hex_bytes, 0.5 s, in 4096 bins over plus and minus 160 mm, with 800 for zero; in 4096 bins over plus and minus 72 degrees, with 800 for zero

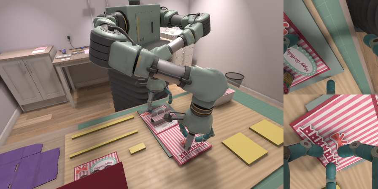R 146 410 332, -5 99 10, 53 -6 85, 27, tips 0 -22 133, 18 10 133, -19 11 133. L 53 426 600, 2 100 4, -46 -2 89, 120, tips 0 68 147, 59 -34 147, -59 -34 147. Base. Camera 459, -3 53 85, 100 6 0

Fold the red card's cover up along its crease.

7DA7CB7E27D181D6ACA968007757FE885848801792838801800800800800800800278800800800800800800800800800800800800
